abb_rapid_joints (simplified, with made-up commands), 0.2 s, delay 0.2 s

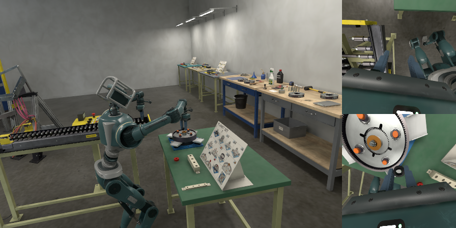R joints 111 22 -104 76 -69 90 31, 528 -109 167, -1 0 -100, 34 -94 0, 27. L joints 105 71 -77 122 -71 109 24, 342 297 202, 0 -1 -100, -50 -86 0, 50. Torso joints 351. Base. Camera -357 -1586 819, 45 85 -29, 87 -49 -8
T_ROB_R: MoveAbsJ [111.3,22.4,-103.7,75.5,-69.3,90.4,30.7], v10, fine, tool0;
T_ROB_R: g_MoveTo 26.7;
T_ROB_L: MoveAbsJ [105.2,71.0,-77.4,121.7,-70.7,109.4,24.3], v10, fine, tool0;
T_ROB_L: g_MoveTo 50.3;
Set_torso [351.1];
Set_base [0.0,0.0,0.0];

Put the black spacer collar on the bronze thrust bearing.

T_ROB_R: MoveAbsJ [107.2,5.7,-102.7,52.4,-69.5,92.0,25.1], v500, fine, tool0;
T_ROB_R: g_MoveTo 0.0;
T_ROB_L: MoveAbsJ [105.2,71.0,-77.4,121.7,-70.6,109.3,24.4], v10, fine, tool0;
Set_base [0.2,0.0,0.0];
